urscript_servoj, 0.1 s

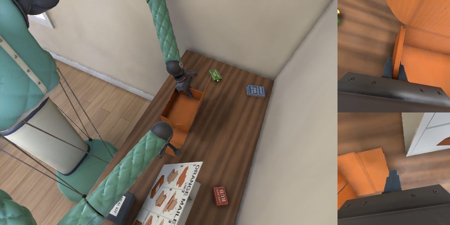R joints 47 13 -81 97 48 -93 76, 586 161 900, 0 0 -100, 6 -100 0, 0. L joints 29 82 -76 113 13 -34 80, 568 558 885, 58 4 -81, 6 -100 0, 10. Torso joints 924. Base. Camera 748 -140 1801, -22 48 -85, 88 46 3
servoj([0.8164, 0.2218, -1.4115, 1.6903, 0.8345, -1.6191, 1.3338]) # right
rq_move(255) # right
servoj([0.5025, 1.4270, -1.3212, 1.9672, 0.2264, -0.5879, 1.3927]) # left
rq_move(233) # left
set_torso([0.924])
set_base([0.000, 0.000, 0.0000])

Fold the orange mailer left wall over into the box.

servoj([0.8190, 0.2201, -1.4086, 1.6903, 0.8394, -1.6212, 1.3309]) # right
rq_move(254) # right
servoj([0.4730, 1.4133, -1.3140, 1.9468, 0.1101, -0.5682, 1.4797]) # left
rq_move(236) # left
set_torso([0.922])
set_base([0.000, 0.000, -0.0001])
